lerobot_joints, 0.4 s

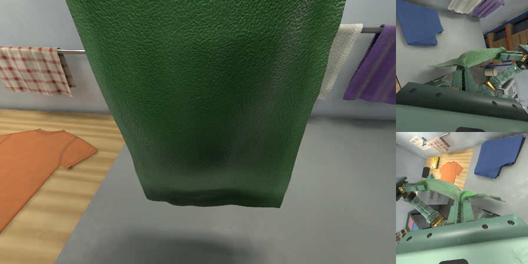R joints 159 44 -82 104 -71 88 29, 376 -70 1309, 33 64 -69, 47 -75 -47, 8. L joints 150 51 -69 104 163 -102 85, 377 135 1307, 33 -65 -69, -47 -75 47, 3. Torso joints 211. Base. Head 5 38. Camera 210 10 1256, 79 7 -62, 9 -100 0
{"right_j1.pos": 159.4, "right_j2.pos": 44.4, "right_j3.pos": -82.0, "right_j4.pos": 104.1, "right_j5.pos": -71.4, "right_j6.pos": 87.9, "right_j7.pos": 29.5, "right_grip.pos": 7, "left_j1.pos": 149.5, "left_j2.pos": 51.1, "left_j3.pos": -69.1, "left_j4.pos": 104.1, "left_j5.pos": 163.1, "left_j6.pos": -101.7, "left_j7.pos": 85.1, "left_grip.pos": 3, "t1.pos": 211.0, "forward.pos": 0.0, "left.pos": 0.0, "turn_left.pos": 0.0, "pan.pos": 5.0, "tilt.pos": 37.9}

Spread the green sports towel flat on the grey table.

{"right_j1.pos": 159.4, "right_j2.pos": 44.6, "right_j3.pos": -82.0, "right_j4.pos": 104.2, "right_j5.pos": -71.4, "right_j6.pos": 88.1, "right_j7.pos": 29.3, "right_grip.pos": 5, "left_j1.pos": 149.6, "left_j2.pos": 50.8, "left_j3.pos": -69.2, "left_j4.pos": 104.0, "left_j5.pos": 163.0, "left_j6.pos": -101.6, "left_j7.pos": 85.3, "left_grip.pos": 0, "t1.pos": 211.0, "forward.pos": 0.0, "left.pos": -36.9, "turn_left.pos": 0.0, "pan.pos": 5.1, "tilt.pos": 38.0}
